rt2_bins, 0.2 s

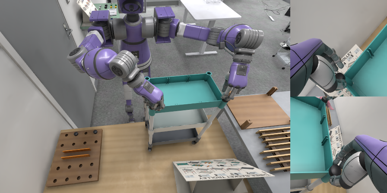R 569 40 501, 0 0 -100, 50 86 0, 26, tips 16 25 125, 24 66 125, 6 66 124, -10 43 56. L 556 357 520, 0 0 -100, -94 35 0, 26, tips 14 -26 124, 24 -66 125, 7 -67 124, -10 -43 56. Base. Camera 914 -30 989, -63 7 -77, 12 99 0

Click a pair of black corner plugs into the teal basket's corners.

0 128 128 138 127 128 127 157 128 126 128 128 131 128 128 130 128 128 126 133 110 102 130 128 127 121 160 128 130 128 128 126 128 128 126 128 128 129 133 128 128 128
